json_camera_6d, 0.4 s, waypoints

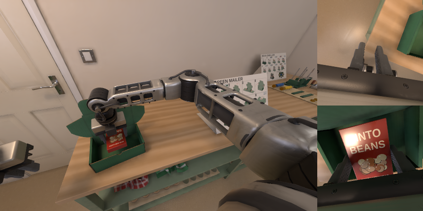R -188 137 463, -5 73 68, 91 -25 34, 74. L -372 183 299, -14 62 77, 88 -29 39, 22. Base. Head -29 35. Camera 482, 0 -81 -58
{"right": {"position": [-0.188, 0.137, 0.463], "rotation": [-0.417, -0.632, 0.653, 0.908, -0.248, 0.339], "gripper": 0.074}, "left": {"position": [-0.372, 0.183, 0.299], "rotation": [-0.461, -0.733, 0.500, 0.876, -0.286, 0.388], "gripper": 0.022}, "base": [0.000, 0.000, 0.000], "head": [-0.500, 0.619]}

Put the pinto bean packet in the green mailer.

{"right": {"position": [-0.188, 0.178, 0.492], "rotation": [-0.417, -0.633, 0.653, 0.907, -0.247, 0.340], "gripper": 0.069}, "left": {"position": [-0.372, 0.183, 0.298], "rotation": [-0.455, -0.736, 0.502, 0.879, -0.281, 0.384], "gripper": 0.022}, "base": [0.000, 0.000, 0.001], "head": [-0.500, 0.619]}
